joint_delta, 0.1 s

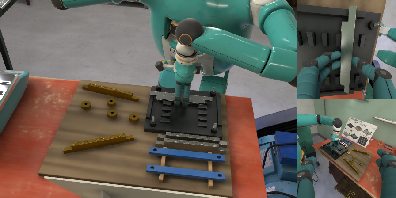R joints 21 67 95 143 -45 86 -88, 248 -266 317, 63 71 -32, 78 -58 23, 126, tips 0 -75 146, 12 74 147, -12 74 147. L joints 105 52 -59 117 -82 99 -76, 407 67 49, -12 -3 -99, -96 -26 12, 22, tips 0 19 145, 12 -20 146, -12 -20 147. Torso joints 346. Base. Camera 1238 272 725, -73 -27 -63, -38 93 3

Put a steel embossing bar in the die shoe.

L512505492552460503543486t500487495i500511496m500513496 B500500500
